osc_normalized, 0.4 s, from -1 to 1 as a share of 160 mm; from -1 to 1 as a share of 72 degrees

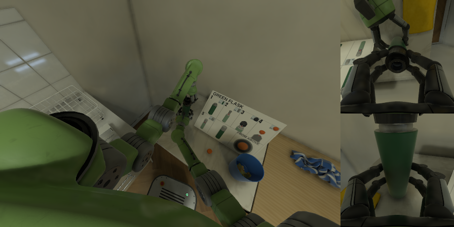R 622 97 82, 97 6 -24, 6 -100 0, 53, tips 19 -34 146, 18 35 146, -18 33 146, -18 -33 146. L 630 97 193, 0 0 -100, 43 90 0, 35, tips 19 26 146, 18 -26 146, -18 -25 146, -18 26 146. Base. Camera 102 26 783, 54 20 -82, 35 -94 0

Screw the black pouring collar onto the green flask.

[0.000, 0.000, 0.000, 0.000, 0.000, 0.000, 0.41, -0.005, -0.004, 0.006, 0.006, -0.003, -0.006, 0.000, 0.000, 0.000, 0.000, 0.000, 0.006, 0.002, 0.001, -0.004, 0.000, 0.000, -0.619, 0.67, 0.000, 0.000, 0.000, 0.000, 0.000, 0.000, 0.000, 0.001, 0.000, 0.000, 0.006, 0.000, 0.000, 0.000, 0.000]
